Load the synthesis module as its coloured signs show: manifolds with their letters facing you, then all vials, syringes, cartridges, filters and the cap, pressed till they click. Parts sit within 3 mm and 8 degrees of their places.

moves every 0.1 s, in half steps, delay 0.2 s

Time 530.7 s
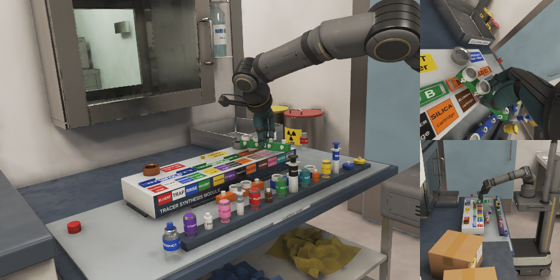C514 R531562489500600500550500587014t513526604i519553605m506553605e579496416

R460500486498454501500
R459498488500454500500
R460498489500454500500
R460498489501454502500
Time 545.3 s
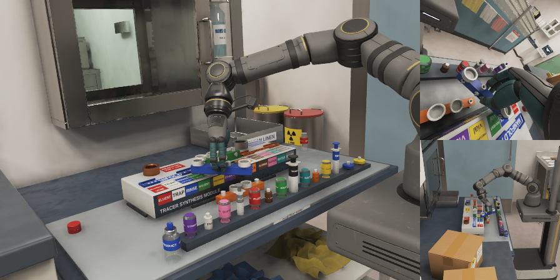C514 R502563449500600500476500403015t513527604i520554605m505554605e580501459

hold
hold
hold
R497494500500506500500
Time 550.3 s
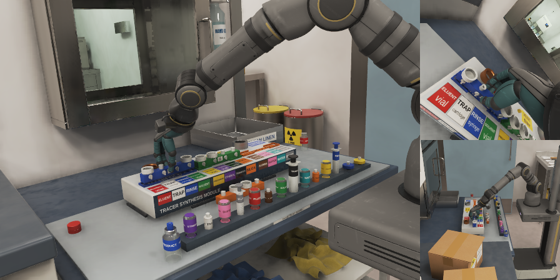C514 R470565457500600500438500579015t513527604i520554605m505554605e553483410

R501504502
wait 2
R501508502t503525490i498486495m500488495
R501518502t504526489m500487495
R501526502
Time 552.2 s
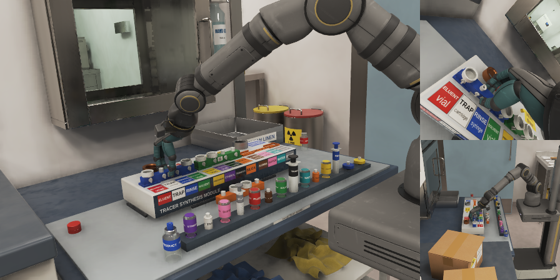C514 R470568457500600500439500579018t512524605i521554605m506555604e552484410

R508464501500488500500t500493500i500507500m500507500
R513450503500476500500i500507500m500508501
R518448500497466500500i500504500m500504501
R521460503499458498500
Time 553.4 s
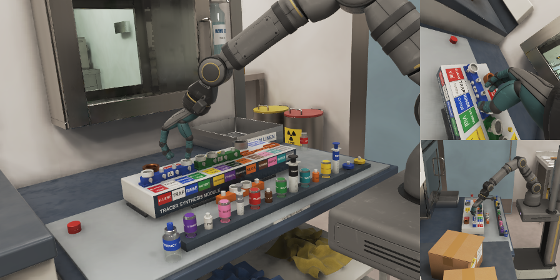C514 R478558457502600500406502535033t512517605i521562605m505562605e567476425

R523500502499452498500
R523500502499452498500
R523500502499452498500
R524500501500454500500e528524550
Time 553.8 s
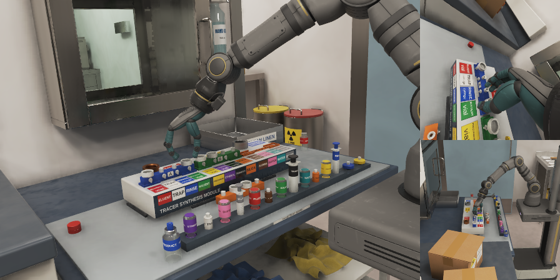C514 R481558457503600500400503507033t512517605i521562605m505562605e573477434

R524498501500454500500
R524498501500454500500
R523498502499454498500
R523500502499454498500
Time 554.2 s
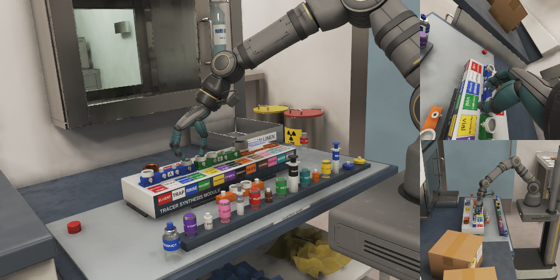C514 R485558457503600501402503480033t512517605i521562605m505562605e578481442

R523500502499454498500
R523500499499454498500
R523500499502454499500
R523500499502454499500
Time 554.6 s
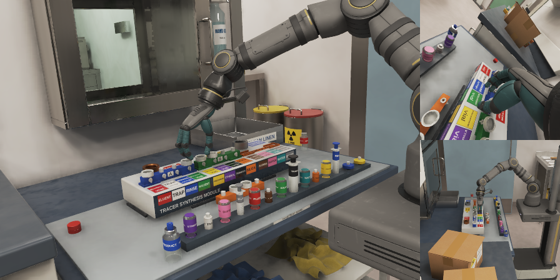C514 R489558457503600502412504453033t512517605i521562605m505562605e580485448

R523500499502454499500
R524500501500454497500
R523500502500454497500
R521500501500454497500
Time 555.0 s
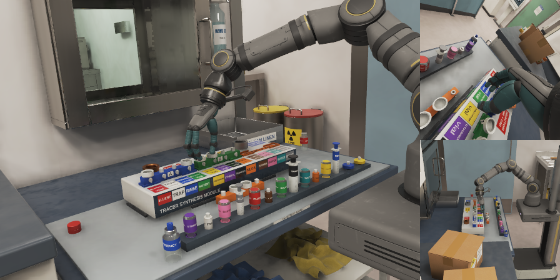C514 R493558457503600504428505431033t512517605i521562605m505562605e580489452

R521500501500454500500
R523498499500454500500
R523500499500454500500
R523498499502454499500
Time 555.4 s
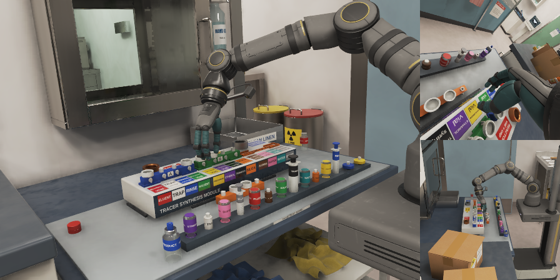C514 R497558457503600505449505414033t512517605i521562605m505562605e578493454

R523500499502456499500
R524500501502454499500
R524500501502454499500
R524500501502454499500
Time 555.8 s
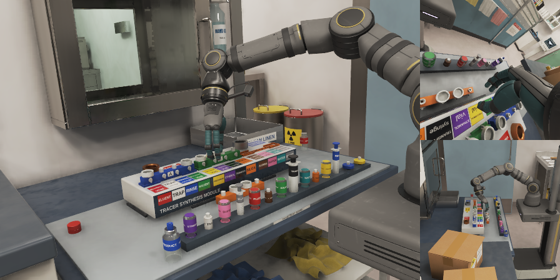C514 R501558457502600506475506403033t512517605i521562605m505562605e576496455

R523498499502454499500
R523498499500454500500
R523498499500454500500
R524500501501454502500
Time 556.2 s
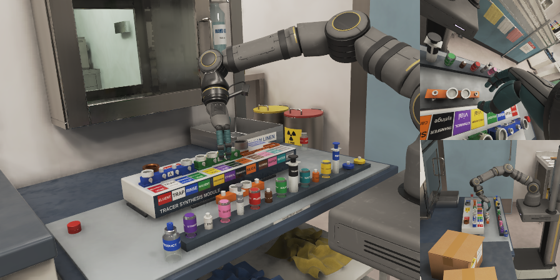C514 R504558457500600507502507400033t512517605i521562605m505562605e574498455

R523502499503454500500
R523510499503454500500
R523526499502454499500
R524556501500456500500
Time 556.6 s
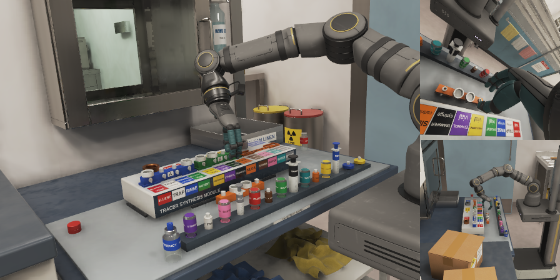C514 R508558458498600508530508405033t512517605i521562605m505562605e572498454

R523580502500458500500
R517582502500466500500
R513566500501476502500
R507538499501486502500
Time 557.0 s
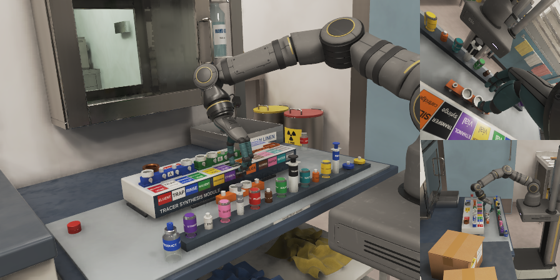C514 R512568458496600507553508416033t512517605i521562605m505562605e571501455

R504518499
hold
hold
hold
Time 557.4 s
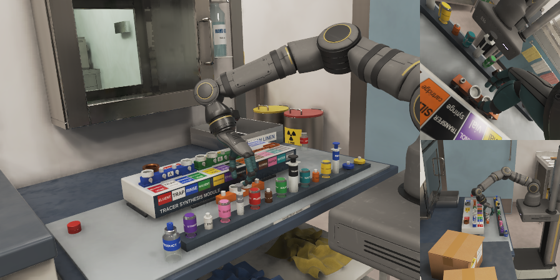C514 R513575457495600507560509421033t512517605i521562605m505562605e570504456

R500514500e499512506
R502528499e499518508
R502538499
R502534499t501503500i499497500m500497500
R500524500t501505500i499495500m500495500
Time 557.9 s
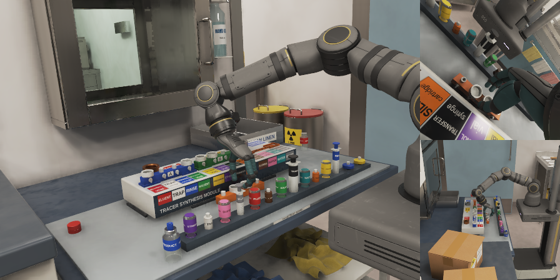C514 R513577457495600507560509421033t512517605i521562605m505562605e570505457

R500512503t500505500m500495500
R498504504t500505500i500495500m500495500
Rt500499500i500496500m500495500
R500500503i500496500m500495500
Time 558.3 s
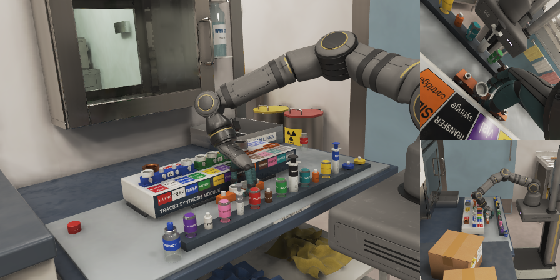C514 R513582457495600507560509421025t513520605i520558605m505558605e569508457

R500498503i500495500m500495500
R501490502i500495500m500495500
R501484502i500495500m500495500
R503484500i500495500m500500499
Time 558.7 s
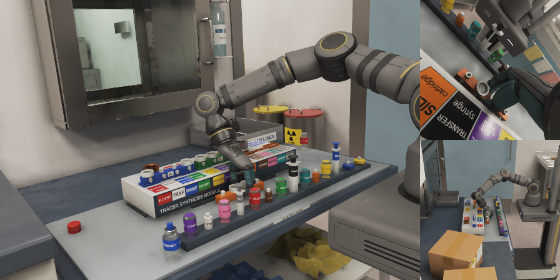C514 R513582458495600507560509421020t513520605i520553605m505552605e569508457

Ri500494500
R500496500t500508499i500498499m500497499
R500498500t501517496i499495497m500492498
Rt503525493i498491496m499489496
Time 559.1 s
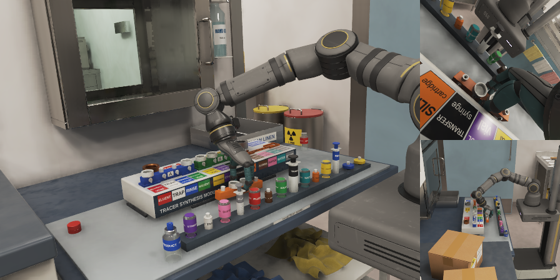C514 R513580458495600507560509421019t513518605i520548606m505550605e570507457

R501496502t503525492i497489495m499488494
R503482503500504500500i497488495m499487494
R502462506500512500500
R505430512500524500500
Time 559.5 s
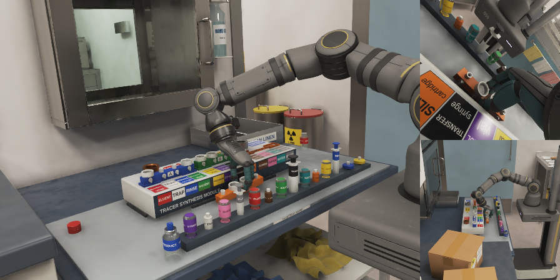C514 R513580458495600507560509421015t513521605i520548605m505549605e570507457

R507404518500534500500
R509394524500540500500
R509402524500544500500
R509430524499546498500
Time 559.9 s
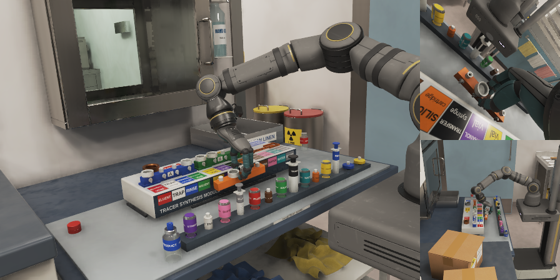C514 R513570459495600508551509414014t513521605i519548605m505548605e572502456

R509458524497546500500
R510482525498546501500
R510494525500546500500
R510500525500546500500
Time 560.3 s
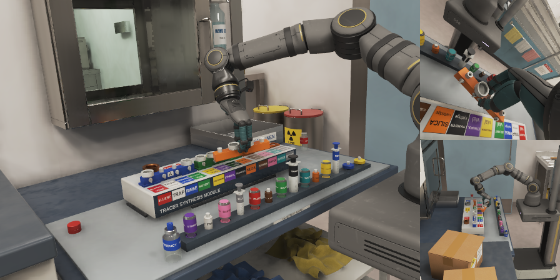C514 R515557463498600508526509404014t513521605i519548605m505548605e578496456

R508500525500546500500
R508500525500546500500
R509498524500546500500
R509498524500546500500
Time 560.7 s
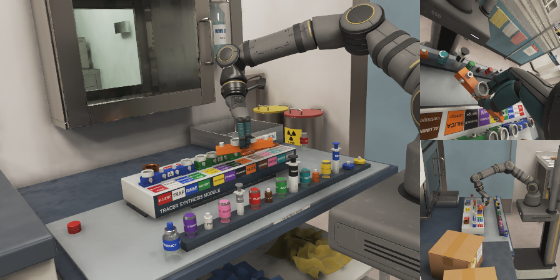C514 R516556467500600508499508400014t513521605i519548605m505548605e583494456

R510498525500546500500e534490500
R510500525500546500500t501524492
R510500525500546500500
R508498525500546500500
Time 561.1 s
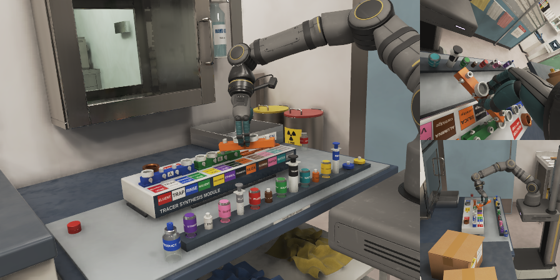C514 R518556471503600508472509404014t513521605i519548605m505548605e588492456

R508498525500546500500
R508498525500546500500
R510500525500546500500
R509500524501546502500
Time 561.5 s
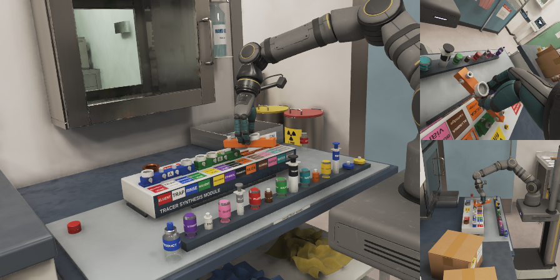C514 R519556476505600507447509416014t513521605i519548605m505548605e593490455

R510500525501546502500
R509498524500546500500
R510498525500546500500
R509498524500546500500
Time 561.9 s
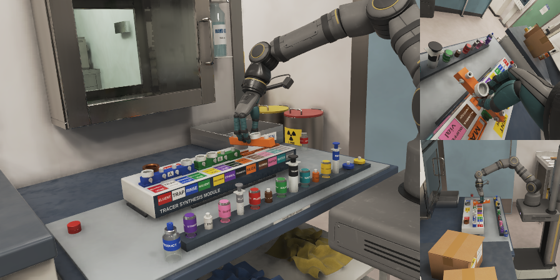C514 R521556480507600506426509434014t513521605i519548605m505548605e597486453

R509500524500546500500t501524492i498489496m499487493
R508498525500546500500
R509500526500546500500
R509498526500546500500
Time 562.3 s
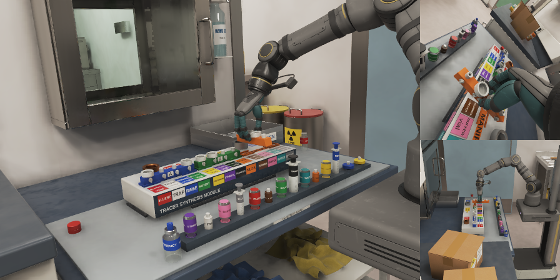C514 R522556484508600504410509457014t513521605i519548605m505548605e599483450

R510500525500546500500
R510498525500546500500
R509498524501546502500
R509498524501546502500
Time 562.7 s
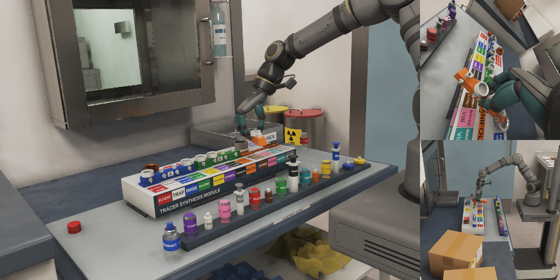C514 R524556488509600501402509483014t513521605i519548606m505548605e600480447

R509500524500546500500
R510500525500546500500
R509498526500544500500
R508498525500544500500
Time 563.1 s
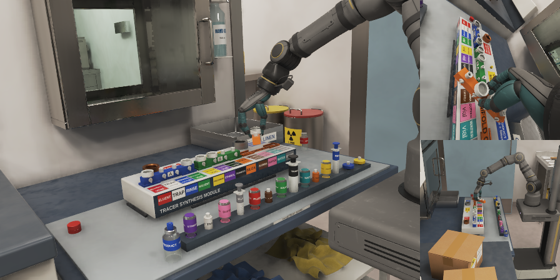C514 R525556492508600499401509511014t513521605i519548606m505548605e599476443

R508498525500546500500
R509500524502546499500
R509500524502546499500
R509500524500546500500
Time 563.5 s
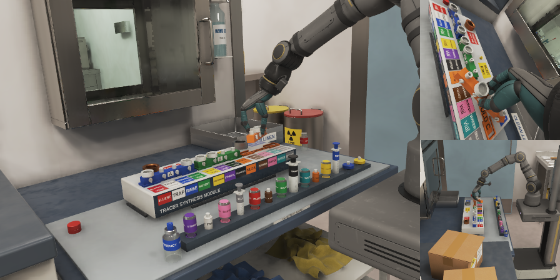C514 R527556497508600496408509537014t513521605i519548606m505548605e597474439

R509500524500546500500t500524492
R509506524500544500500
R508516522500542500500
R508528519500534500500
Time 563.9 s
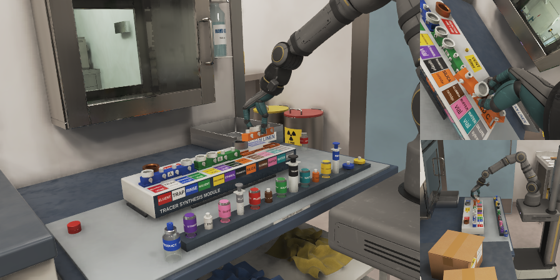C514 R528556501507600494421509561014t513521605i519548606m505548605e592472436

R506536513500524500500
R504534507502514499500
R501528504
R501518502
